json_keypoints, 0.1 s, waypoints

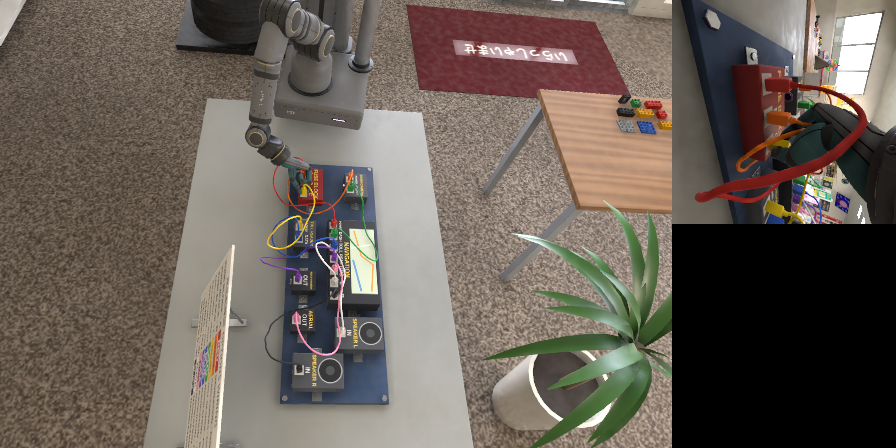R 445 39 63, 59 26 -76, -39 92 1, 0, tips 11 31 103, 13 51 107, 5 38 53. Base. Camera 1234 108 1184, -52 3 -85, -11 99 11
{"arm": {"points": [373.7, 7.8, 154.2, 448.6, 29.8, 62.4, 440.6, 48.6, 62.7], "thumb": [11.0, 31.3, 103.5], "index": [12.8, 50.8, 106.5], "middle": [5.5, 37.7, 52.8]}, "base": [0.0, 0.0, 0.000]}

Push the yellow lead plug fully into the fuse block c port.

{"arm": {"points": [374.2, 8.4, 153.9, 448.5, 29.1, 61.5, 440.8, 47.5, 61.5], "thumb": [13.0, 27.1, 103.5], "index": [13.3, 50.9, 104.5], "middle": [5.5, 36.2, 59.6]}, "base": [0.6, -0.3, 0.000]}
